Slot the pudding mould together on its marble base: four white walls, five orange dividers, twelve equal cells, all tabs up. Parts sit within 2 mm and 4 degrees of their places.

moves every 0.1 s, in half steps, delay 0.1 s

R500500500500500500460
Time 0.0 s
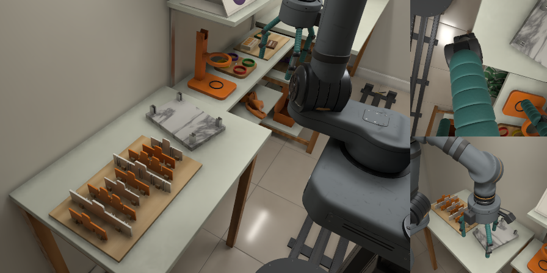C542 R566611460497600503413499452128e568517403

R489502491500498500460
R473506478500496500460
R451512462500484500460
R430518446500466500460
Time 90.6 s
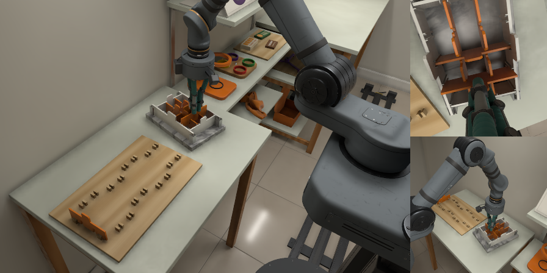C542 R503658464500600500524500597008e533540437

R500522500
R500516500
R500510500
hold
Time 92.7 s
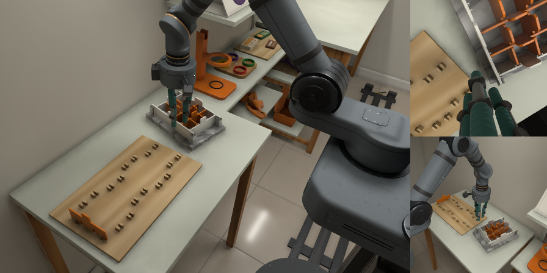C542 R488652440501600501549499587028e524537419

R445500411499538502500
R443500410500538500500
R443500407500538500500
R443500407499536502500
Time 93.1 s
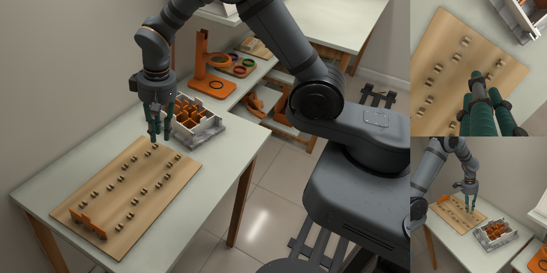C542 R478652423500600500569499572028e516538406

R444500408499536502500
R445502411500538500500
R443502410500538500500
R443500410499538502500
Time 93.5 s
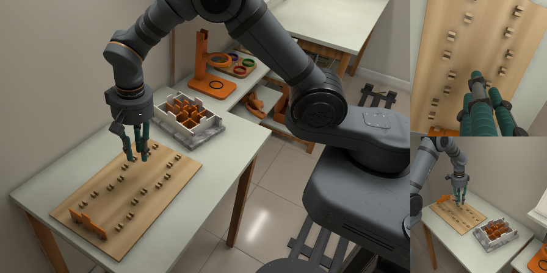C542 R465652403500600500587499550028e509542392

R444500408499538502500
R444500408501536503500
R443500410501536503500
R443502410499536502500
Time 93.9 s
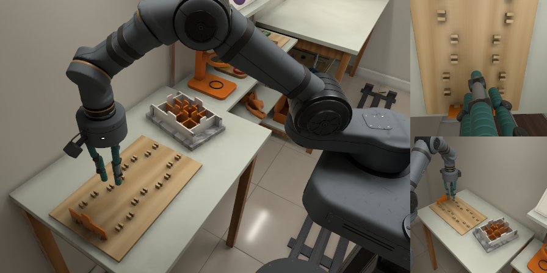C542 R453652383501600500597499523028e502549378

R449508420500526500500
R457514433500516500500
R473522457499508502500
R486526482
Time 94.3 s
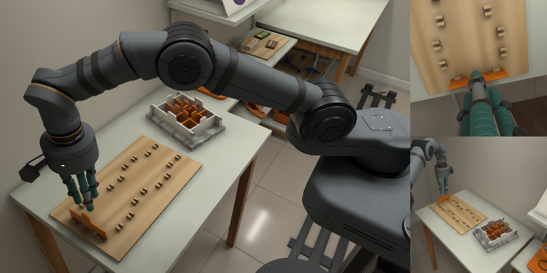C542 R441653365501600500600499500028e496562367

R493516496
R497504501
hold
hold
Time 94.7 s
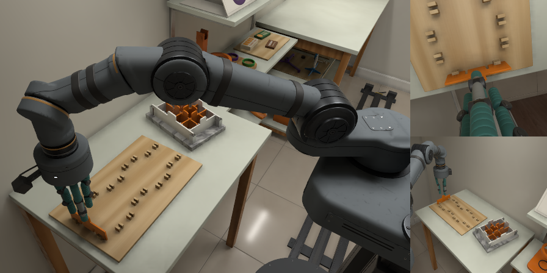C542 R439657360501600500600499498028e494566365

R500510500501500503500
R503522499
R503526499
R500524500
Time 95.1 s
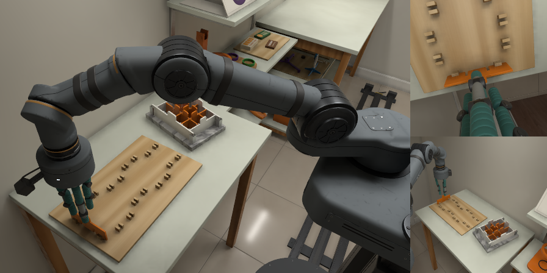C542 R439659360499600500600501498028e495566365

R500522500
R500518500
hold
hold
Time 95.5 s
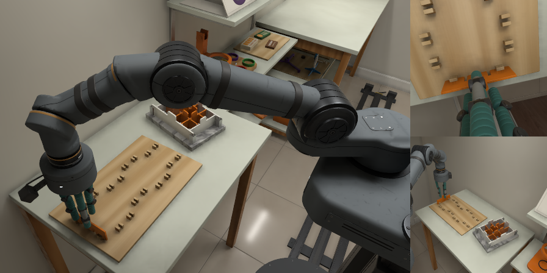C542 R439664360499600500600501498028e494568365

hold
R500500500500500500472
hold
hold
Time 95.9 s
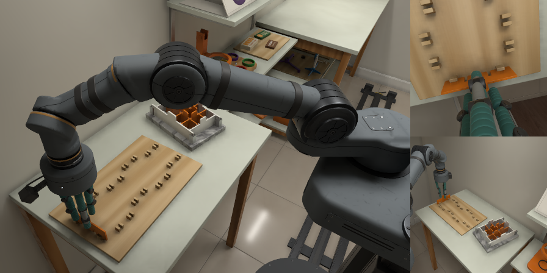C542 R439665360499600500600501498027e494568365

hold
hold
hold
hold
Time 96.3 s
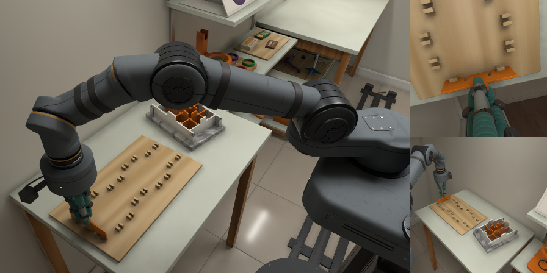C542 R439665360499600500600501498009e494568365

hold
hold
hold
R500480500
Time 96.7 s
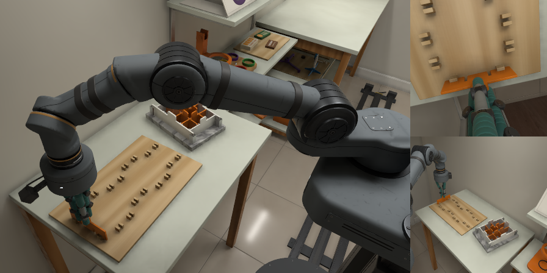C542 R439665360499600500600501498008e494568365

R500458500
R500438500
R503428502500500500500
R508424514
